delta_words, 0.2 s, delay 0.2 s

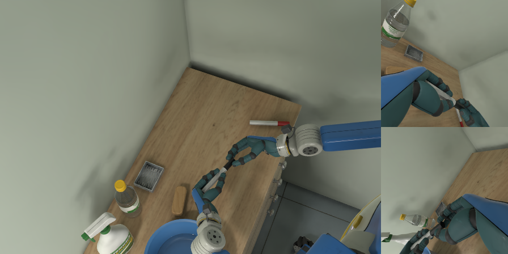R 39 1279 591, -81 7 -58, -48 50 73, 12, tips 15 32 124, 24 59 126, 7 59 126. L -5 1276 544, 59 8 80, 72 -49 -49, 5, tips 15 -36 124, 24 -55 126, 6 -56 125. Base. Camera 2247, -6 87 48, 100 7 0

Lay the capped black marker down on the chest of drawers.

R right 0 close 12t501514495i499492498m499493497 L right 0 close 5t503481493i497512495m500510495
